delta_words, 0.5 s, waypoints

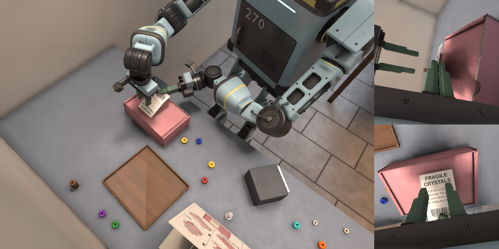R -92 815 591, 3 100 3, -73 0 68, 30. L -26 848 652, -94 21 -26, 16 97 17, 0. Base. Camera 976, 7 86 51, 100 -8 0

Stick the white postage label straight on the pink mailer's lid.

R left 1 down 40 near 1 tipaway 0 L left 3 down 26 near 3 tipaway 0 close 1 B500500500
